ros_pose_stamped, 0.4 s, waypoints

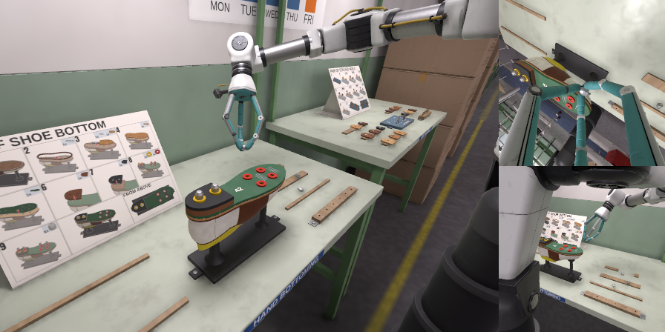R 554 -95 205, -32 49 -81, -48 -82 -31, 11, tips 0 -9 198, 12 5 199, -13 6 199. Base. Camera 242 495 482, 39 -80 -45, -89 -46 5
pose: {position: {x: 0.5544, y: -0.0947, z: 0.2051}, orientation: {x: -0.930, y: 0.206, z: 0.217, w: 0.214}}
gripper: {position: 0.0107}
thumb: {thumb_x: 0.0000, thumb_y: -0.0086, thumb_z: 0.1985}
index: {index_x: 0.0118, index_y: 0.0048, index_z: 0.1992}
middle: {middle_x: -0.0128, middle_y: 0.0055, middle_z: 0.1993}
base: {forward: 0.0000, left: 0.0000, turn_left: 0.000}

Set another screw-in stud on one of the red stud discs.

pose: {position: {x: 0.5002, y: -0.0392, z: 0.2340}, orientation: {x: -0.895, y: -0.064, z: 0.215, w: 0.386}}
gripper: {position: 0.0000}
thumb: {thumb_x: 0.0000, thumb_y: -0.0067, thumb_z: 0.1979}
index: {index_x: 0.0039, index_y: 0.0033, index_z: 0.1965}
middle: {middle_x: -0.0049, middle_y: 0.0026, middle_z: 0.1968}
